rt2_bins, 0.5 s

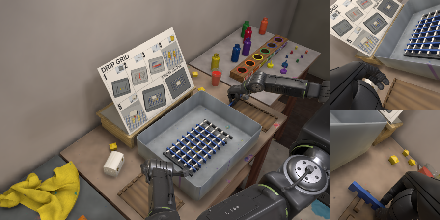R 563 -331 24, 0 0 -100, 100 4 0, 0, tips 12 30 105, 14 45 106, 5 36 63, -9 34 55, -18 33 50. L 449 293 162, 0 0 -100, -87 49 0, 44, tips 12 -11 104, 20 -67 105, 5 -68 105, -8 -34 55, -18 -33 50. Base. Camera 14 691 1060, 50 -51 -70, -71 -70 0

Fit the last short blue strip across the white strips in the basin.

0 128 128 140 128 128 128 255 129 131 126 128 125 127 128 129 125 128 128 126 129 128 126 128 128 128 128 128 128 116 128 128 128 128 128 128 128 128 128 128 128 128 128 128 128 128 128 128
